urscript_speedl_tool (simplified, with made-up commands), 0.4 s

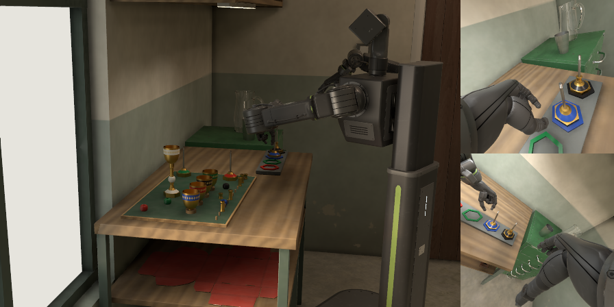R 451 365 2628, 0 100 0, -90 0 43, 81, tips 13 -10 103, 18 89 104, 3 90 105, -11 90 102, -24 88 86. L 172 542 2485, 23 93 28, 76 0 -64, 11, tips 13 -22 104, 13 -55 104, 6 -37 62, -8 -34 55, -18 -33 49. Base. Camera 1394, 0 23 97, 100 -1 0

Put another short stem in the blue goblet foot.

right: speedl(in_tool([0.000, 0.000, 0.000, 0.00, 0.00, 0.00]), a=5)
right: rq_move(0)
right: set_thumb([0.000, 0.000, 0.000])
right: set_index([0.000, 0.000, 0.000])
right: set_middle([0.000, 0.000, 0.000])
right: set_ring([0.000, 0.000, 0.000])
right: set_little([0.000, 0.000, 0.000])
left: speedl(in_tool([-0.191, 0.048, -0.117, 0.00, -0.05, -0.01]), a=5)
left: rq_move(213)
left: set_thumb([-0.004, 0.023, 0.006])
left: set_index([-0.004, -0.024, 0.008])
left: set_middle([-0.001, 0.000, 0.005])
left: set_ring([0.000, 0.000, 0.006])
left: set_little([-0.001, 0.000, 0.004])
set_base([0.000, 0.000, 0.000])
